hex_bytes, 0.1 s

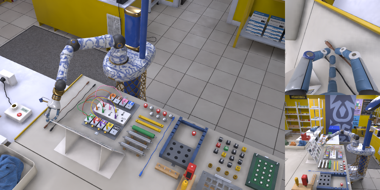R -579 1510 1176, -31 74 -60, 34 67 66, 14, tips 0 -15 147, 13 8 147, -13 8 147. Base. Camera 2382, 3 72 69, 100 -4 0

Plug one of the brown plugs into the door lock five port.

7F77F1820800800800E5A800800800800800800800800800800800800
